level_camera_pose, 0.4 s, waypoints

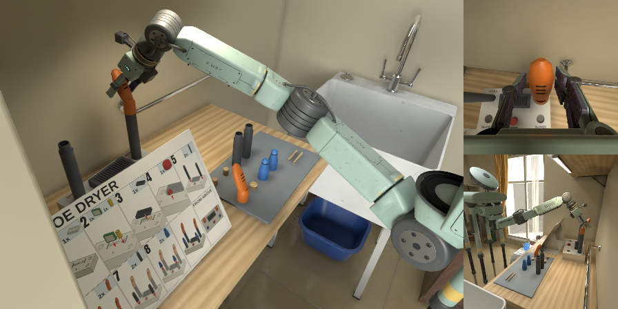R -278 414 818, -58 75 32, 48 0 87, 53. Base. Camera 1514, 4 61 79, 100 -6 0
R431604454442575532548500587053 B500500500

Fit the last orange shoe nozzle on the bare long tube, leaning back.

R443597450440575530546502589056
